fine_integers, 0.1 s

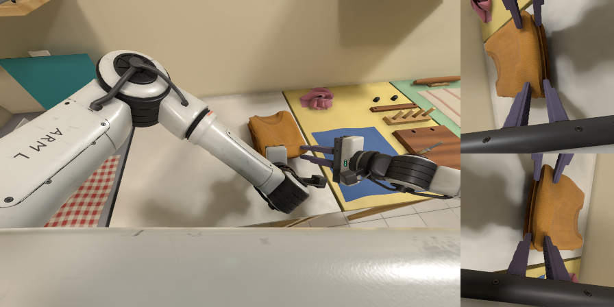R 441 -267 862, 63 38 -67, 69 11 71, 24. L 420 -140 863, 72 -13 -68, -70 -12 -71, 24. Base. Head 0 57. Camera 140 0 1322, 54 0 -84, 0 -100 0
44102,-26702,86215,15857,20954,10810,2383,42036,-13961,86299,-18541,17414,-9262,2447,0,0,0,1,9995

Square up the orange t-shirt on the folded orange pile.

43223,-26795,86438,16043,21140,10552,2383,41157,-14161,86522,-18743,17567,-9058,2447,1,-3,5,1,9995
